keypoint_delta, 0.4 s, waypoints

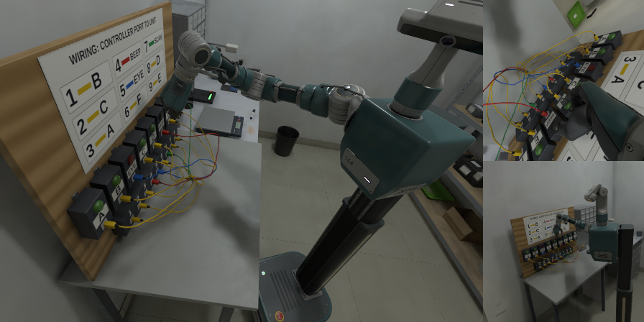R -157 405 702, -23 76 61, -28 55 -79, 25, tips 15 19 124, 15 74 125, 6 44 74, -10 41 66, -21 39 60. Base. Camera 1562, 10 65 76, 99 -15 0

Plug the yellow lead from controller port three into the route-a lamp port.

R501497509504496505501503499t500499500i500500500m500500499r500500499l500500500 B500500500
